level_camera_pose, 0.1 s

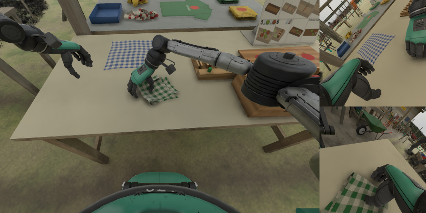R -76 437 368, 1 100 1, -91 1 -42, 55, tips 15 12 124, 21 82 125, 4 82 125, -13 83 122, -28 84 110. L -304 323 392, 0 100 -1, -31 -1 -95, 56, tips 15 -11 125, 21 -83 126, 4 -82 126, -12 -83 122, -28 -85 109. Base. Head 0 49. Camera 452, 0 83 55, 100 0 0
R481609342501600501409501458055t500500500i500500500m500500500r500500500l500500500 L424581348500600499469499405056t500500500i500500500m500500500r500500500l500500500 B500500500 E500500

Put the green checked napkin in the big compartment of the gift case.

R481610342500600501409501458050t500504500i500497500m500497500r500497500l500498500 Lr500499500l501500500
